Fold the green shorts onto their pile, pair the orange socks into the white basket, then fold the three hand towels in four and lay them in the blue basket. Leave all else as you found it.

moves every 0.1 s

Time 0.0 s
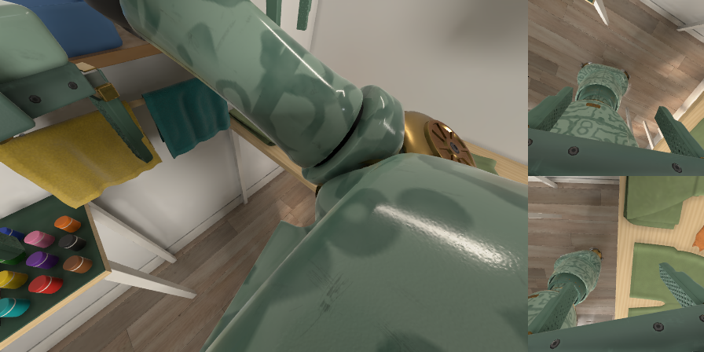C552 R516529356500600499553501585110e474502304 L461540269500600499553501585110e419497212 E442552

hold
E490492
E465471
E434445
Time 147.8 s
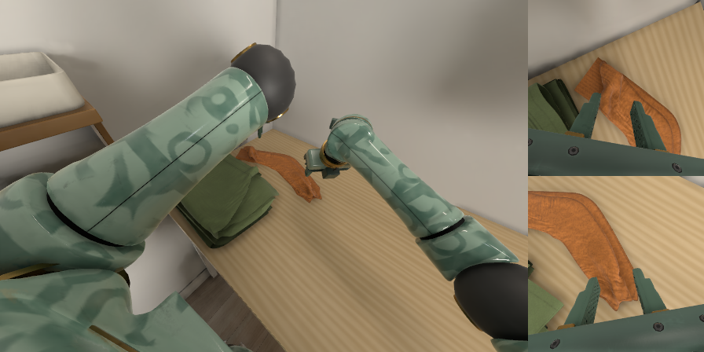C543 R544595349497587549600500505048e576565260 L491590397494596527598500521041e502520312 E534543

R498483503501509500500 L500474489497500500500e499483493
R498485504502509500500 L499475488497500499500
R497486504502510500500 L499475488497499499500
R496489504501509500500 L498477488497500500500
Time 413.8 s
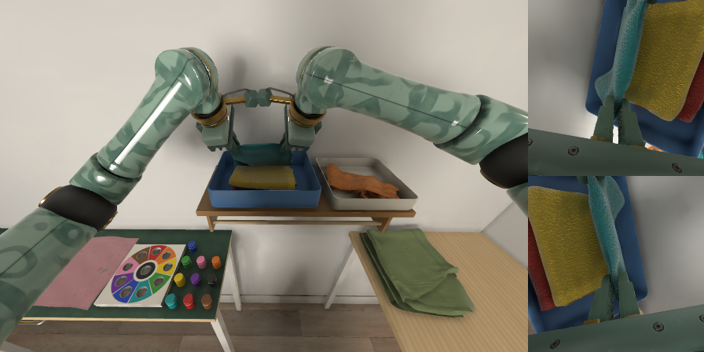C535 R517555355480582554500445583008e591530298 L485555356520582554499555417008e425557302 E500534

R500506489494500500500 L500505488494500500500
R500506490494500500500 L500506489494500500500e498498500
R500506490494500500500 L500505490495500500500
R500506490494500500500 L500505491495500500500
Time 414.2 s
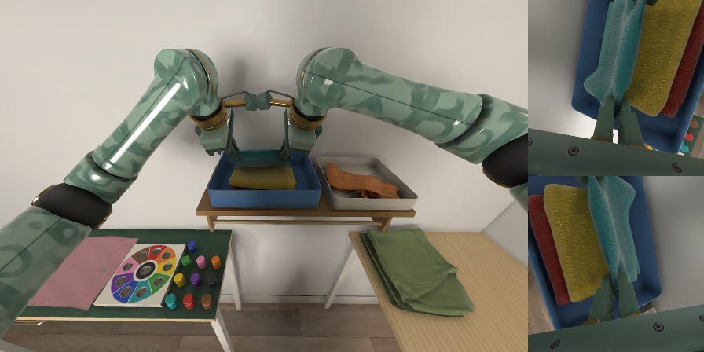C535 R517558351480586547501452588008e591529298 L485558351520586548499549413008e423556301 E500534

R500505491494500500500 L500505491494500500500
R500505492494500500500 L500506491494500500500
R500506492494500500500 L500506492494499500500
R500506492494500500500 L500506493494500500500
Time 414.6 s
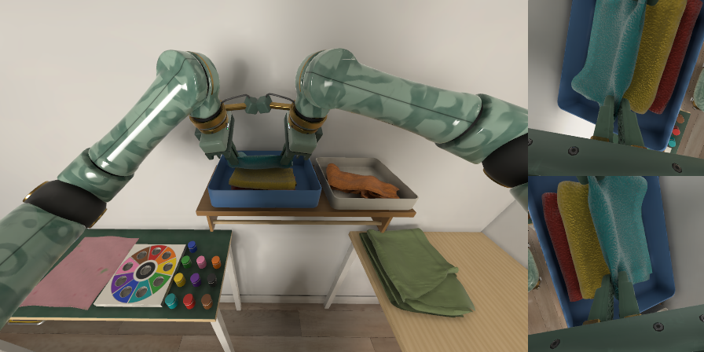C535 R517560348480589541501459591008e591529298 L485560348520589541500542409007e422555301 E500534

R500506493494500500500 L500505493494500500500
R500506493494500500500 L500505493494500500500
R500506493494500500500 L500505494494500500500
R500505494495500500500 L500505494494500500500
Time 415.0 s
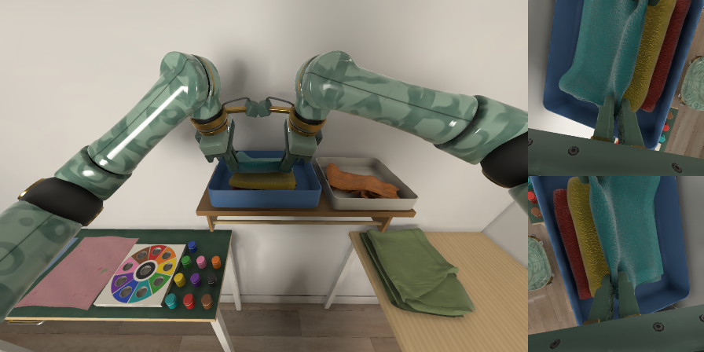C535 R517563345480592533501466594008e591529298 L485563346520592533499534406007e421553301 E500534

R500505495495500500500 L500505495495500500500
R500505496495500500500 L500505496495500500500
R500504496495500500500 L500505496495500500500
R500503497496500500500 L500503497497500500500
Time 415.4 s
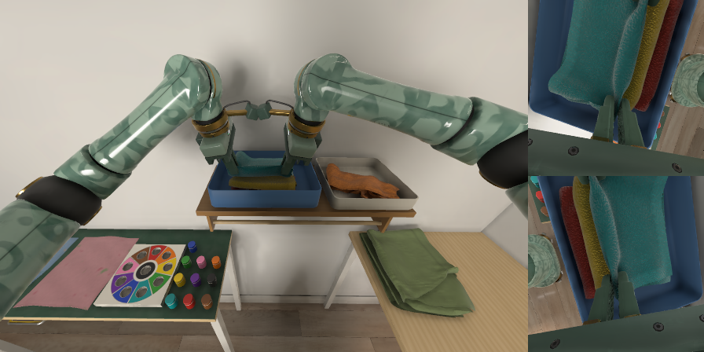C535 R517565343480594526501473596008e590530298 L485565344520595526499527404007e421553301 E500534

R500502497497500500500 L500502497498500500500
R500502498 L500502498498500500500
hold
R500500499 L500500499
hold
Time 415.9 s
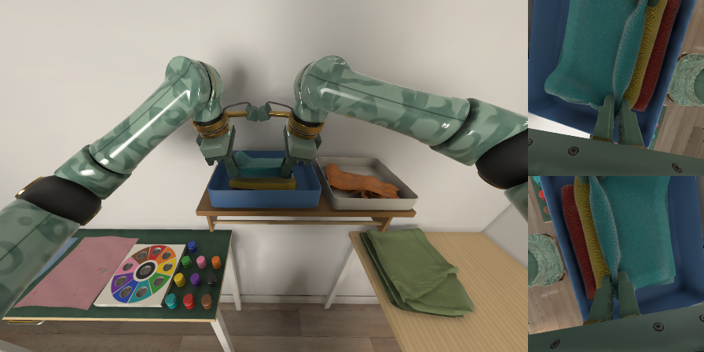C535 R517566343480595525501475597008e590530298 L485566343520595524499525403007e421553301 E500534

hold
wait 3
R500499499500500500514 L500499499500500500515
hold
hold
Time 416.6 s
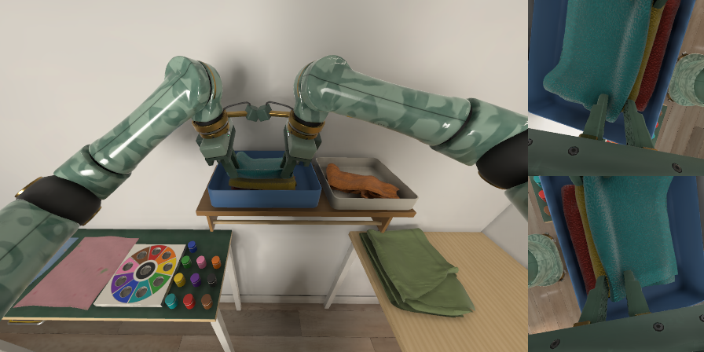C535 R517566343480595525501475597022e590530298 L485566343520595525499525403022e420553301 E500534

hold
hold
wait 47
R500500499499500500500 L500500499499500500500
R500500498498500500500 L500500498498500500500
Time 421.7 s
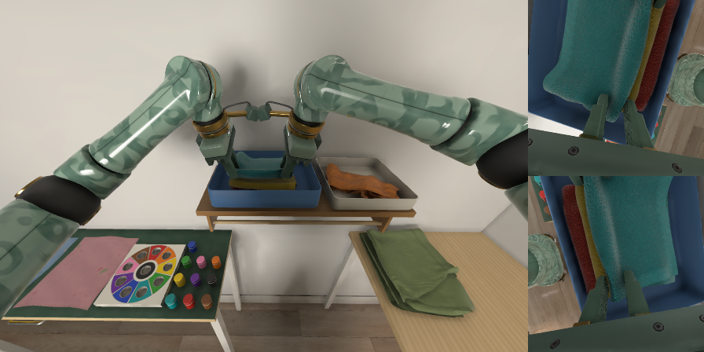C535 R517566343480595524501476597022e590530298 L485566343520595524499524403022e420552301 E500534

R500500497496500500500 L500499497497500500500
R500499495495500500500 L500499495496500500500
R500498494495500500500 L500499494495500500500
R501497492495500500500 L500496492494500499500
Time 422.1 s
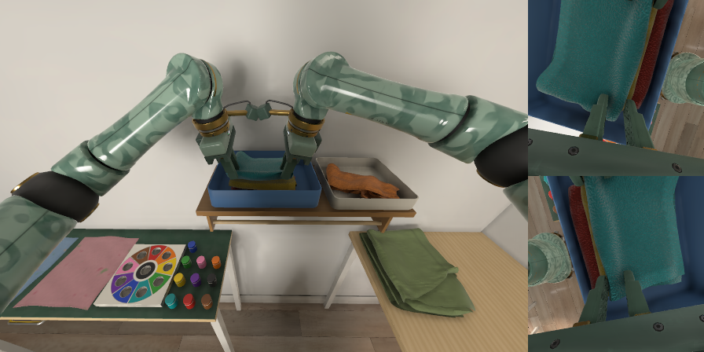C535 R517566341480596518501482598022e589529298 L485566341519596518499519402022e420550301 E500534

R500490491 L500489491
R500481490499500500503 L500481490
R501477491503500499500 L500477491503500500500e498486499
R502477493506500500500 L499476493506500500505
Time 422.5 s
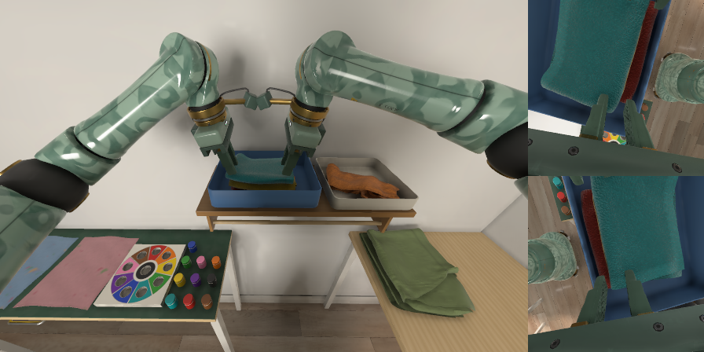C535 R517559338480597517501483599025e590525297 L485559338520597517500517401022e419545301 E500534

R503478495507500500500 L498478495507500501500
R504481495507500499506 L496481495507500501503
R504484495508500499500 L495483495508500501500
R504485495508501498504 L495485495508499501504
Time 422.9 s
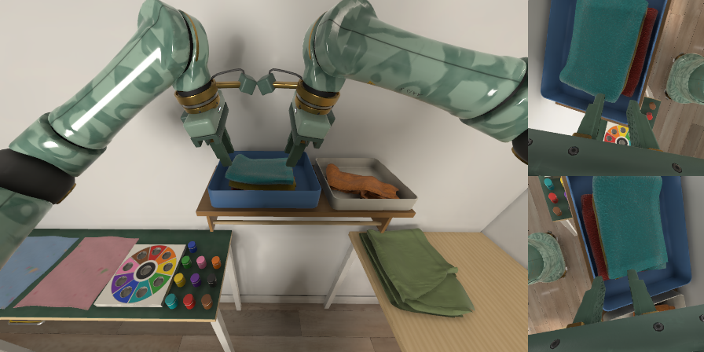C535 R518551336481594528500472596031e593520294 L483551336519594527499528404031e417540300 E500534

R506486495508501498500 L495486496508499502500
R507488495507501498504 L493487496508499502504
R507489496507501498500 L493488495508499502500
R507489496508501498504 L493489495507499502504
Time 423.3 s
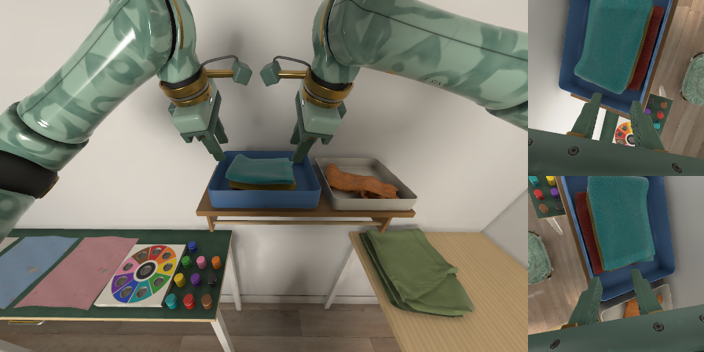C535 R521547334484591537501462593039e595516292 L481546334516591538500538408039e413536298 E500534

R508490495508501498500 L492490496507499502500
R509490495507501498503 L491491495507499502504
R509493495507501498500 L491493495507499502500
R508495496507501498503 L491494496507499502500
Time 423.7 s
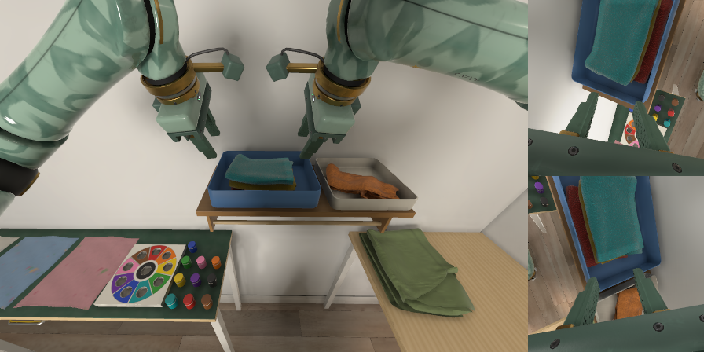C535 R525542332488586549501450587046e599514289 L477542332513586549500549413047e410533296 E500534

R507496496505501498500 L492496497506499502500
R506497497504500498500 L494497497504500501503
R505498498503500499500 L495498498503500501500
R504499498503500500500 L496499499502500501500
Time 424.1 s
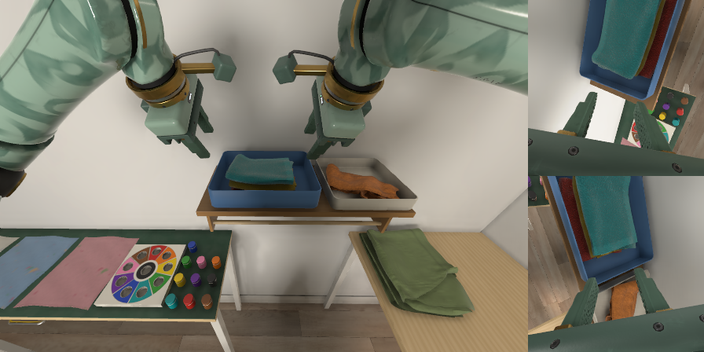C535 R528541331490583555500445583049e601513287 L474541331511583555499555417050e407533295 E500534

hold
L500500499501500500500
hold
hold
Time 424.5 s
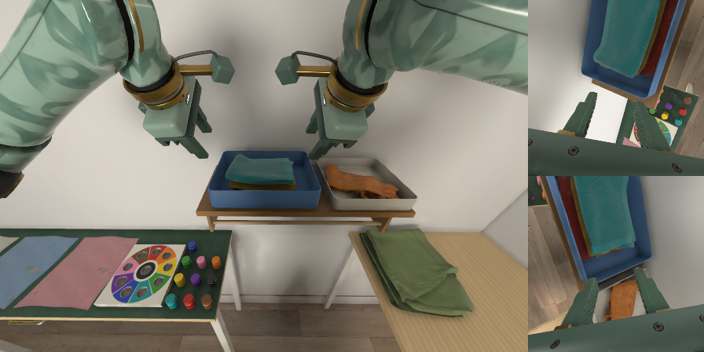C535 R528541331490582556501443582049e602513286 L473541331510582556499557418050e406533294 E500534

hold
hold
R503499496500500500504 L498499496500500500504
R506499492500500500511 L495499492500500500511
R509499488501500500500 L491499488501500500500
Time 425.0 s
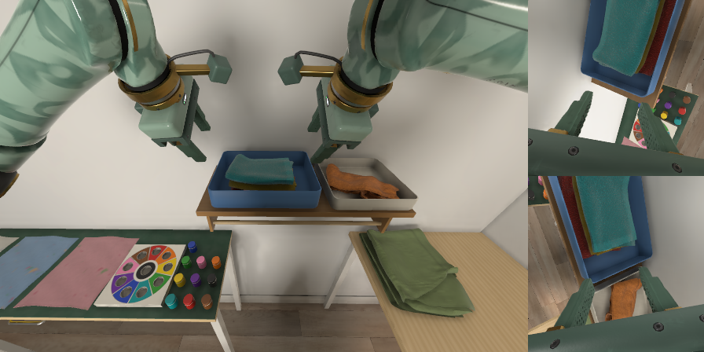C535 R529541329490582556501443582060e603513285 L472541330510582556499557418061e405533293 E500534

R511500484501500500510 L488500484501500500509
R513500480501500500500 L486500480501500500500
R515500478501500500509 L485499479501500500510
R516499478502500499500 L484499478501500500500
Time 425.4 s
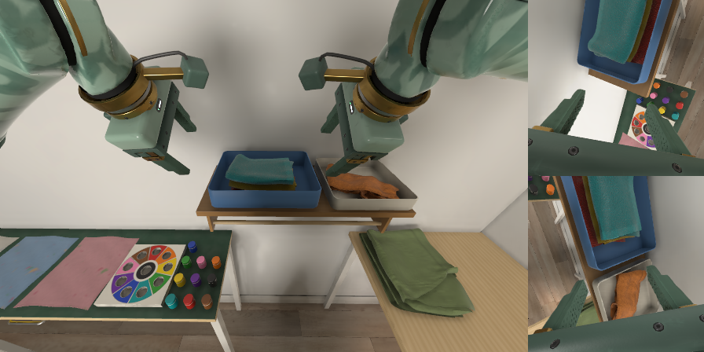C535 R535541321490581558500441581079e610513280 L466541322511581558499558419080e397531288 E500534

R516500478501501499508 L484499478502500500507e482498485
R515500480501500500500 L485499480e486499487
R513500483501500500503 L487500483501500500503
R510500488 L491500488
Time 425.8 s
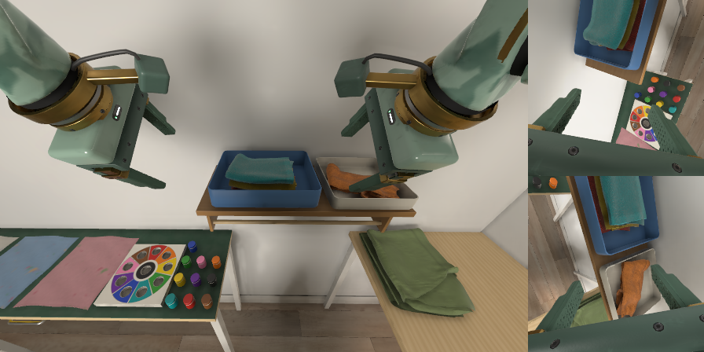C535 R541540313490579560501439580090e617513273 L460540313511579560499561420090e390531282 E500534

R506500491 L494499492
R503499496 L496500495
R501499499
hold
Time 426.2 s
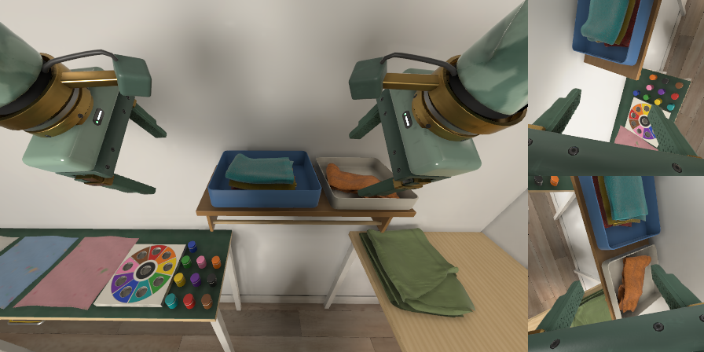C535 R543540311490579560501439580090e618512271 L458541311511579560500561420090e388530280 E500534

hold
L501499500
hold
hold
hold
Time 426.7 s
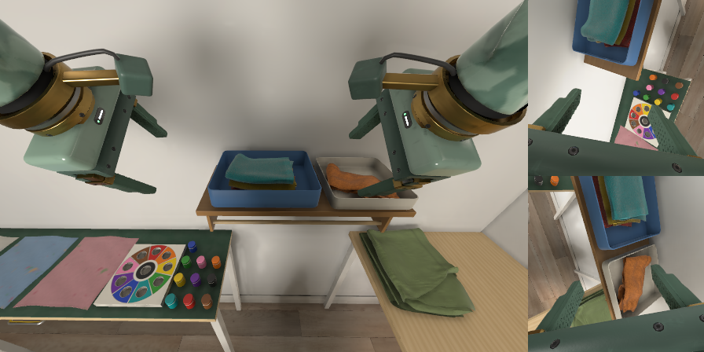C535 R543540311490579560501440580090e618512271 L458540311511579560500560420090e388530280 E500534

hold
hold
hold
hold
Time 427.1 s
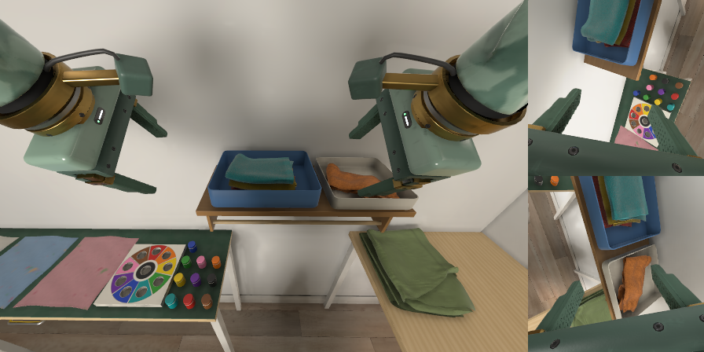C535 R543540311490579560500440580090e618512271 L458540311511579560500560420090e388530280 E500534

hold
hold
hold
hold
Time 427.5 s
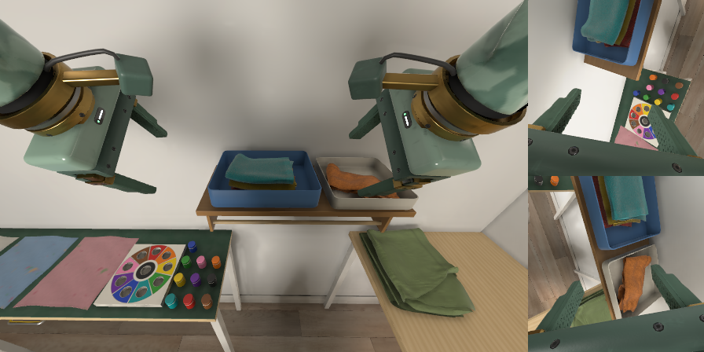C535 R543540311490579560500440580090e618512271 L458540311511579560500560420090e388530280 E500534

done
